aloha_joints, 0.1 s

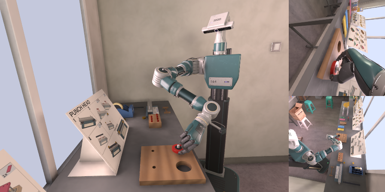R joints 85 19 -115 97 -150 89 -118, 588 -74 33, 19 -68 -71, 96 28 -1, 33, tips 15 12 125, 15 77 125, 6 43 73, -10 41 64, -21 39 58. Torso joints 679. Base. Camera 1159 116 432, -81 -53 -25, -53 84 -6
[1.491, 0.334, -2.009, 1.694, -2.616, 1.555, -2.064, 0.35, 0.015, 0.012, 0.125, 0.015, 0.077, 0.125, 0.006, 0.043, 0.073, -0.010, 0.041, 0.064, -0.021, 0.039, 0.058, 0.679, 0.000, 0.000, 0.000]

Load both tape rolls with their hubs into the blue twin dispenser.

[1.500, 0.337, -2.005, 1.700, -2.607, 1.558, -2.070, 0.19, 0.016, 0.030, 0.122, 0.017, 0.060, 0.122, 0.006, 0.043, 0.070, -0.010, 0.041, 0.061, -0.020, 0.040, 0.055, 0.679, 0.000, 0.000, 0.000]
